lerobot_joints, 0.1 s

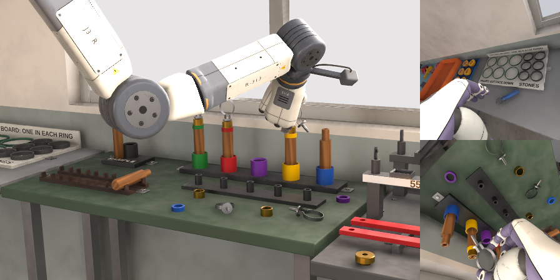R joints 5 26 78 82 40 -94 146, 316 -736 973, 88 -39 -28, -8 45 -89, 21, tips 15 22 124, 15 69 125, 7 45 63, -10 42 56, -22 42 51. L joints 56 4 -45 93 17 -103 46, 609 -5 1147, 0 0 -100, -100 0 0, 96, tips 15 12 123, 21 -106 124, 4 -106 125, -13 -107 122, -28 -104 102. Torso joints 843. Base. Camera -955 -277 1220, 95 -21 -22, -23 -97 -3
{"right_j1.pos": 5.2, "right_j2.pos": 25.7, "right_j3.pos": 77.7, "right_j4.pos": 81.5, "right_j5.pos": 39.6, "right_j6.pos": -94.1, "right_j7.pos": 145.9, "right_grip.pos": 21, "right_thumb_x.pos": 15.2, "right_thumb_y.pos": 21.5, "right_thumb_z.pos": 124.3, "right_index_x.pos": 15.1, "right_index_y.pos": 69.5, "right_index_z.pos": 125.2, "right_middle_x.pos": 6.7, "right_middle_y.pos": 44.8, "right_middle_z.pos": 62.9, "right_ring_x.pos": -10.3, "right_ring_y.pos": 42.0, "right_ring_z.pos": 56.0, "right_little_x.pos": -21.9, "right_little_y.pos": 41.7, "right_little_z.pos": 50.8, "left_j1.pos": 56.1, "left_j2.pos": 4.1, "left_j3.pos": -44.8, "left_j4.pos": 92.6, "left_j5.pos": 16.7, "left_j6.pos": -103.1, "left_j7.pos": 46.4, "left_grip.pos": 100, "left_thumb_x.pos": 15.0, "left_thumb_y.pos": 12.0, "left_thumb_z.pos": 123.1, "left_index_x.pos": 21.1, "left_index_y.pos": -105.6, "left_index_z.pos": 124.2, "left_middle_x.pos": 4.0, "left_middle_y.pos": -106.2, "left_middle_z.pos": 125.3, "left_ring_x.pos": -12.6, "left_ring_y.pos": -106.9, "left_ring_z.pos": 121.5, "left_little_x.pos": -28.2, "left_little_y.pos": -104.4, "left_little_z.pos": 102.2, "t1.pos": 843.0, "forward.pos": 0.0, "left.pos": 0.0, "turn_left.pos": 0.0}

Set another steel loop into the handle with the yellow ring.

{"right_j1.pos": 8.9, "right_j2.pos": 24.7, "right_j3.pos": 80.5, "right_j4.pos": 80.7, "right_j5.pos": 41.5, "right_j6.pos": -93.4, "right_j7.pos": 149.7, "right_grip.pos": 5, "right_thumb_x.pos": 16.1, "right_thumb_y.pos": 30.2, "right_thumb_z.pos": 122.7, "right_index_x.pos": 16.2, "right_index_y.pos": 60.6, "right_index_z.pos": 123.2, "right_middle_x.pos": 6.8, "right_middle_y.pos": 44.8, "right_middle_z.pos": 62.8, "right_ring_x.pos": -10.1, "right_ring_y.pos": 41.9, "right_ring_z.pos": 56.2, "right_little_x.pos": -21.6, "right_little_y.pos": 41.7, "right_little_z.pos": 50.7, "left_j1.pos": 56.1, "left_j2.pos": 4.1, "left_j3.pos": -44.8, "left_j4.pos": 92.6, "left_j5.pos": 16.7, "left_j6.pos": -103.1, "left_j7.pos": 46.4, "left_grip.pos": 100, "left_thumb_x.pos": 15.0, "left_thumb_y.pos": 12.0, "left_thumb_z.pos": 123.1, "left_index_x.pos": 21.1, "left_index_y.pos": -105.6, "left_index_z.pos": 124.2, "left_middle_x.pos": 4.0, "left_middle_y.pos": -106.2, "left_middle_z.pos": 125.3, "left_ring_x.pos": -12.6, "left_ring_y.pos": -106.9, "left_ring_z.pos": 121.5, "left_little_x.pos": -28.2, "left_little_y.pos": -104.4, "left_little_z.pos": 102.2, "t1.pos": 842.9, "forward.pos": 0.0, "left.pos": 0.1, "turn_left.pos": 0.0}
